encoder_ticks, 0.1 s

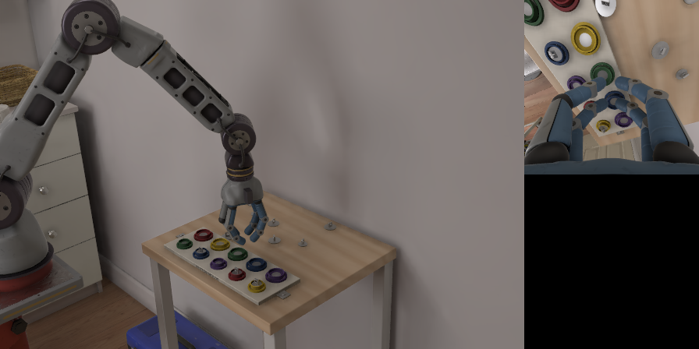R joints 34 30 109 0 40 -14, 734 -296 871, 1 0 -100, 94 -35 1, 12, tips 19 -15 146, 18 13 146, -18 13 146, -18 -14 146. Torso joints 357. Base. Camera -122 -1353 1634, 60 69 -41, 74 -67 -5
2439,2394,3291,2053,2501,1886,12,19,-15,146,18,13,146,-18,13,146,-18,-14,146,357,0,0,2048

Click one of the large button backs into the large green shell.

2412,2424,3217,2051,2544,1969,20,19,-18,146,18,18,146,-18,18,146,-18,-18,146,357,0,0,2048
